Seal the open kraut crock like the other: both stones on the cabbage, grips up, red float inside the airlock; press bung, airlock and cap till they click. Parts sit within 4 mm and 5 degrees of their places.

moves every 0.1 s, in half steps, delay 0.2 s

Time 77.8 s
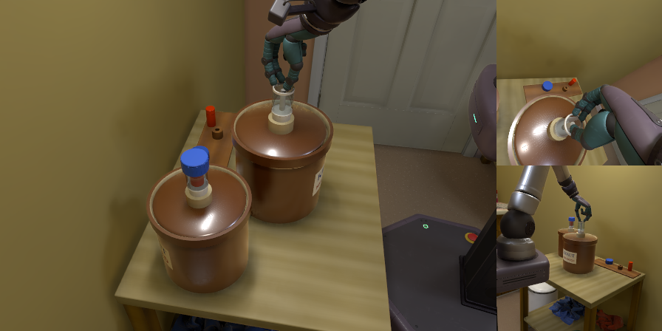C543 R514593406500600498443502582013t515534623i523563624m506561623r490541563l478539557e606505420

R510542493t500503499i500496500m500500501l501501498
Rt500504499m500500501r500500497l501501498
R512534493t499494502i500503502m500507504r500500505l500499504
R510518493497500493500i500504502m500508504l500499505
R510504493i500505503m500509505
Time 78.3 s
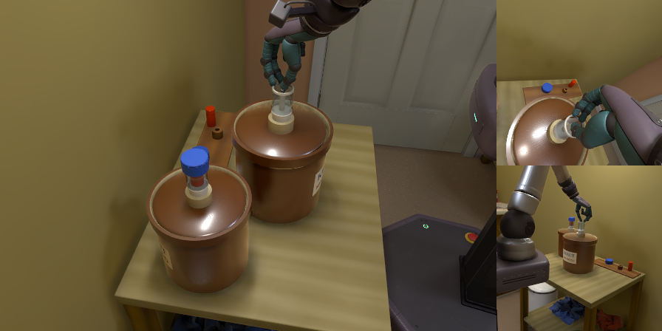C543 R514594406499600499443500582008t515537622i523561623m506559622r490540561l479540555e605505419

R507492497m500508505r500500502
R506488499t501496501m500507504
R504490500m500506503
R503492503i501499500
Ri500498500
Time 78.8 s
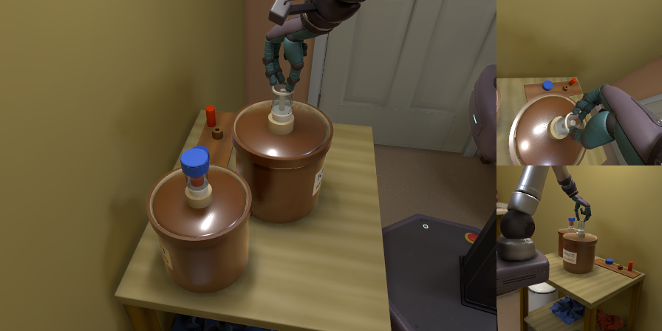C543 R515592405502600498443503582022t515530625i523567626m506567627r490540566l479539560e606505420

Ri500498499m500498499
Rm500496498
Rt500496500i500504499m500500498
R500490504t500488500i500512500m500510499
R495484513m500511499
R477480543i500508500
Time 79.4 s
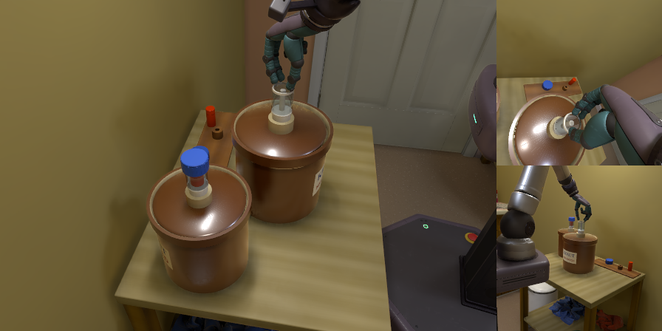C543 R515592405502600497443503582025t515527625i524566625m506567626r490540566l479539560e606505420

R458486573
R444506597
R437530602
R441554600
R444570592e442538532
